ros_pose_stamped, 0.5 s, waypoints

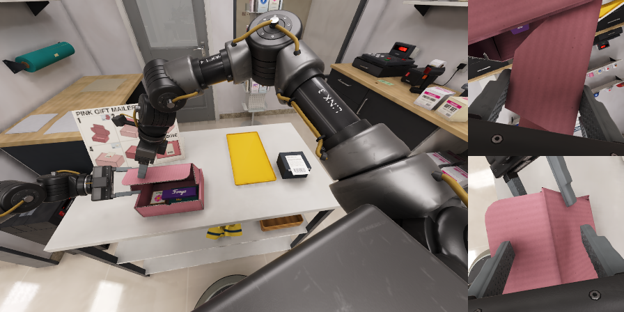R 549 80 230, 14 46 -88, 95 -30 0, 75. L 573 137 146, -9 -95 -31, 80 -25 54, 71. Base. Head -26 46. Camera 123 -35 613, 63 -30 -72, -43 -90 0
right_pose: {position: {x: 0.5494, y: 0.0803, z: 0.2299}, orientation: {x: -0.782, y: -0.573, z: -0.197, w: 0.147}}
right_gripper: {position: 0.0747}
left_pose: {position: {x: 0.5729, y: 0.1374, z: 0.1457}, orientation: {x: 0.734, y: 0.343, z: -0.295, w: 0.507}}
left_gripper: {position: 0.0709}
base: {forward: 0.0000, left: 0.0000, turn_left: 0.000}
head: {pan: -0.449, tilt: 0.798}

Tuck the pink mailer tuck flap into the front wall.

right_pose: {position: {x: 0.5568, y: 0.0782, z: 0.1657}, orientation: {x: -0.782, y: -0.574, z: -0.196, w: 0.146}}
right_gripper: {position: 0.0752}
left_pose: {position: {x: 0.5737, y: 0.1360, z: 0.1472}, orientation: {x: 0.734, y: 0.347, z: -0.298, w: 0.502}}
left_gripper: {position: 0.0937}
